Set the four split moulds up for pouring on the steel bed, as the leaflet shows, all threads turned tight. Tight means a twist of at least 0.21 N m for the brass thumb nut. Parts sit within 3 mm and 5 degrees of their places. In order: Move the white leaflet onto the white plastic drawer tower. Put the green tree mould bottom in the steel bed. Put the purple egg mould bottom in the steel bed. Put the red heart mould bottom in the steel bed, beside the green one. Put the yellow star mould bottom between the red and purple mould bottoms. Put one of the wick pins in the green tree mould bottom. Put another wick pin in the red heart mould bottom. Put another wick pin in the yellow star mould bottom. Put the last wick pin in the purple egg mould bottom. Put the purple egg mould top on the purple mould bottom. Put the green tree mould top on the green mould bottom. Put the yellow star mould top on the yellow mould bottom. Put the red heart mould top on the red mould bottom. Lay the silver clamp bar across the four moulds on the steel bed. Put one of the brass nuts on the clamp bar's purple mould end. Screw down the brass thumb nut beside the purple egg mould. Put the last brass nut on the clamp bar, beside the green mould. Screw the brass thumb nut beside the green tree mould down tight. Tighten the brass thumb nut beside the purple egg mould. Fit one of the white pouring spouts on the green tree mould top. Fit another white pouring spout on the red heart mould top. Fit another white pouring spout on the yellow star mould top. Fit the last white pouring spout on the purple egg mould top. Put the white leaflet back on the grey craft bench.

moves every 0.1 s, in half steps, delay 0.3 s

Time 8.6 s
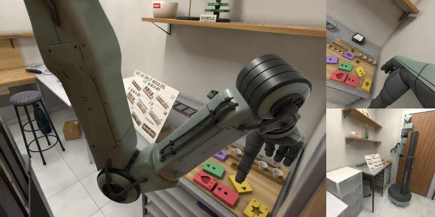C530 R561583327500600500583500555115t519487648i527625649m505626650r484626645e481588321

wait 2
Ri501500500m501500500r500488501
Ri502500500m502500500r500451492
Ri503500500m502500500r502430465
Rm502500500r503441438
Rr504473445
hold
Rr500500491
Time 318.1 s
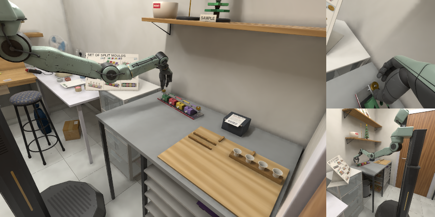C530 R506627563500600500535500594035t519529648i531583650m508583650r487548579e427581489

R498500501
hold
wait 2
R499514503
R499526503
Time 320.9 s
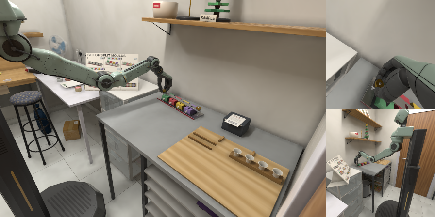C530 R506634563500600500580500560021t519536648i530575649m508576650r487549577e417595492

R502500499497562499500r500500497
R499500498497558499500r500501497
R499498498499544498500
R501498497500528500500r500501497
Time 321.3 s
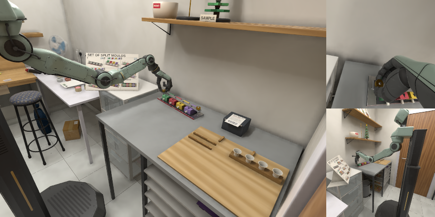C530 R506634563499600500599501517020t520536648i530575649m508575650r487548573e413592498

hold
hold
Rr500502499
R499500498500500500500
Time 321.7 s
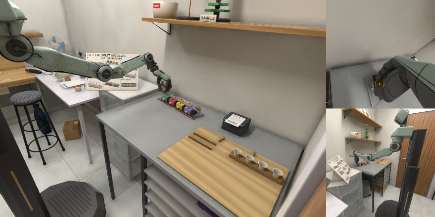C530 R506634564500600500599500483020t520536648i530575649m508575650r487550570e413584505

hold
hold
Rt501520494i499492498m499490496
Rt500507499i500497500m500496499
R500498500t500499500i500501500m500501500
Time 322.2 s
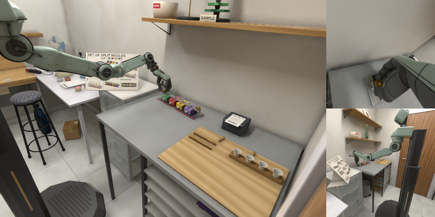C530 R506634564500600500598500482020t520536648i530575649m508575650r487552568e414584505

hold
Rt500500499i500501499
Rt500500499i500501500m500501500
Rt500498500i500503500m500503500
Rt500495500i500506500m500508499r500499503
Rt499495501m500506500r500499506
Rt499497501i500503501r500499506
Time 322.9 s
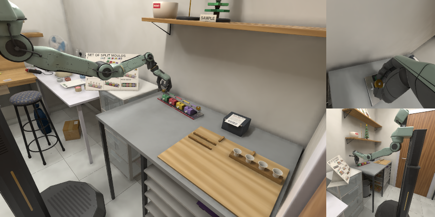C530 R506634563500600500598500482025t520533648i531577649m508577650r487552568e414583505

Rr500499506
Rr500498505
R500500500500496500500r500498505
R500498500500476500500i500501500
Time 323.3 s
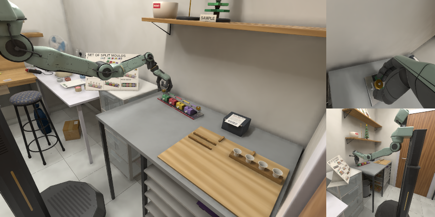C530 R506634563500600500598500482036t520528649i531583649m508584650r487550573e414583505

R499496498500454500500
R499496498500440500500
R502498499500434500500
R500500500500432500500
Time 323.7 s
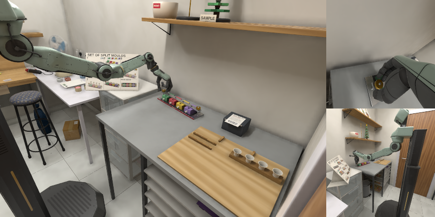C530 R506634564500600500599500490036t519528649i531583650m508584650r487548579e413586504

R499500498503432501500
R501498497503432501500
R503500497503434501500
R502500499503434501500
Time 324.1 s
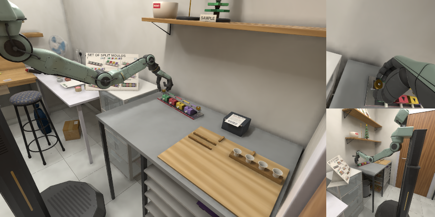C530 R506633563500600499593500537036t519528649i531584650m508584650r487548580e414594496

R502498499503438501500
R500498500501446502500
R500500500501460502500
R500500500503476501500
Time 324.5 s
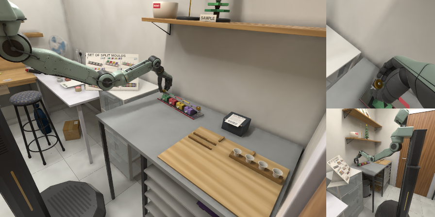C530 R506634563501600499563500578036t519528649i531584650m508584650r487548580e420592490

R501502497503490501500
R500504500
hold
R498500501500500500500
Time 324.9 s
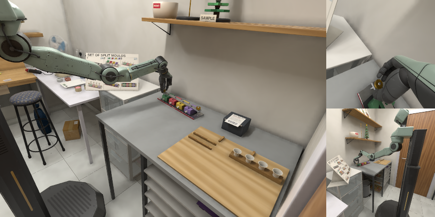C530 R506634563500600500536500593036t519528649i531584650m508584650r487548580e426583489

R498500501
hold
hold
Rt500503500i500498500m500499500
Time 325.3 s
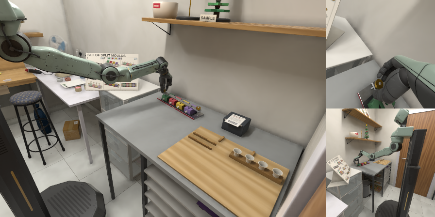C530 R506634563500600500535500594036t519528649i531584650m508584650r487548580e427582489

R500498500t500506500i500495500m500495500
R500498500500502500500t500507500i500494500m500495500
R500498500500506500500t500506500i500494500m500495500
R498500501500516500500t500505500i500494500m500495500
R498500501500528500500t500500499i500494500m500495500
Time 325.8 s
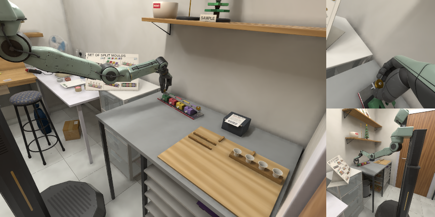C530 R506634563500600500535500594029t519532649i531581650m508581650r487548580e427582489

R498502501498542501500t501506498i500497499m500497499
R500502500498556501500t502517495i499494497m500493496r500501497
R499502498499562498500t503527491i498490496m499488494r500500496
R501500497499562498500t504529490i498488496m499487494
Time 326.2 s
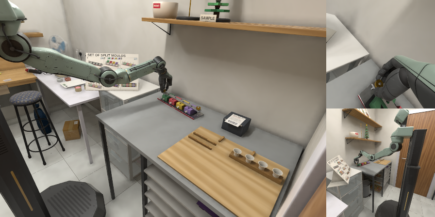C530 R506634563500600500550500587022t519534649i531575651m508577651r487548580e424587489

R502500499497562499500r500500497
R502500499497562499500m500487495r500500497
R502500499499562498500t503526491r500500497
R502500499500562500500i497487496r500500497
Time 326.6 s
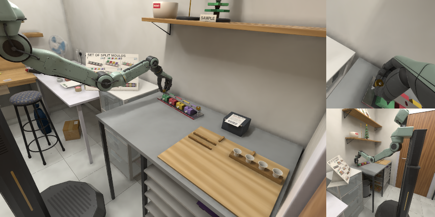C530 R506634563499600500583500555018t520538648i531575650m508576649r487548576e417595492

R502500499498560501500r500501497
R502500499497558499500
R501498497497544499500r500501497
R501498497500528500500
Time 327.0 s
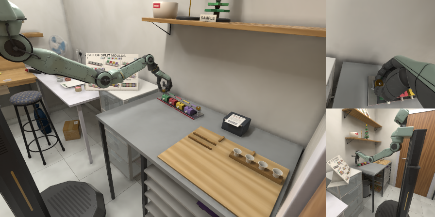C530 R506634563499600501599501511018t520538648i531574650m508576649r487549572e413593498

R501500497500514500500
Rr499502499
hold
hold
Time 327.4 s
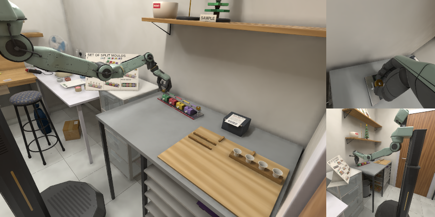C530 R506634564500600500598500482018t520537648i531574650m508576649r487550569e413584505

R500500500500500500500
hold
hold
hold
R500500500500500500500
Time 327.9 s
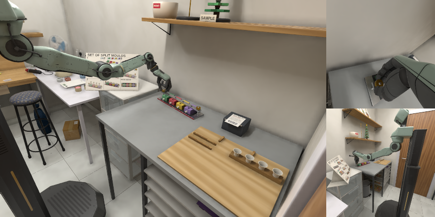C530 R506634564500600500598500481018t520537648i531574650m508576649r486552568e413583505

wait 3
Rt502519494i498491497m500491496
R501500497t500506499i499497499m500497499
R501498497500498500500t500499500i500501500m500501500
hold
Ri500501500m500501500
R499500498t500500499i500501500
Rt500498500i500503500m500503500
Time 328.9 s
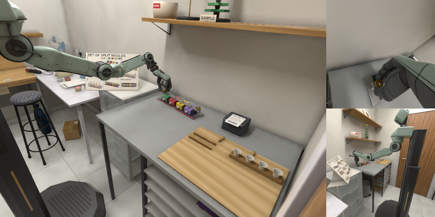C530 R506634564500600500598500482021t519536649i531575650m508577650r486552568e413584505

Rt500493500i499508500m500507500r500498504
Rt500493500i499509500m500506500r501497507
Rt500496500i500505500m500503500r501497508
Ri500501500r500499507
